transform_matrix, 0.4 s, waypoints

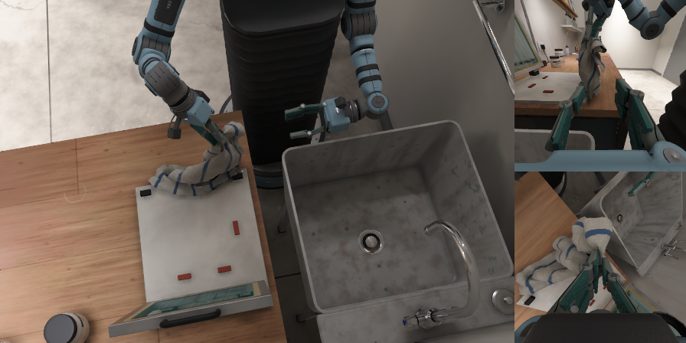R 415 -232 231, 28 41 -87, 57 66 49, 4. L 374 -23 146, 1 -100 -9, -100 -2 3, 50. Camera 909 -213 1276, -35 5 -94, 18 98 -1
right matrix: -0.771 0.570 0.283 0.415 0.635 0.656 0.407 -0.232 0.046 0.494 -0.868 0.231; gripper: 0.004
left matrix: 0.027 -1.000 0.014 0.374 -0.085 -0.017 -0.996 -0.023 0.996 0.026 -0.085 0.146; gripper: 0.050

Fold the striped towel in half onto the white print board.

right matrix: -0.772 0.564 0.294 0.415 0.634 0.646 0.424 -0.216 0.049 0.514 -0.857 0.230; gripper: 0.007
left matrix: 0.152 -0.988 -0.041 0.375 -0.096 0.027 -0.995 -0.038 0.984 0.155 -0.091 0.148; gripper: 0.042
